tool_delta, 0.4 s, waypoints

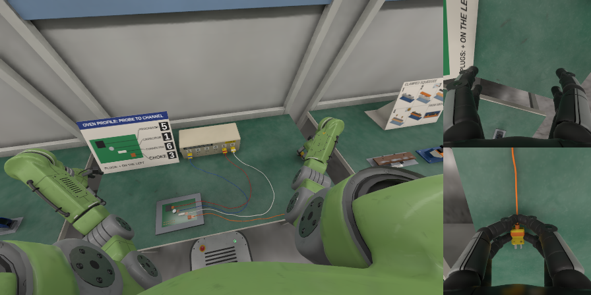R 483 735 447, 1 100 0, -98 1 -20, 0, tips 19 -3 147, 18 6 148, -18 18 146, -18 -16 146. L -540 629 219, 2 100 6, 44 4 -89, 126, tips 18 74 147, 18 -74 147, -18 -74 147, -18 74 147. Base. Head -11 55. Camera 765, 0 82 57, 100 0 0

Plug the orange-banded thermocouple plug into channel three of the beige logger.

R505546440517482500501t500531479i500456465m500458474r500543473 L500501500500500500500 B500500500
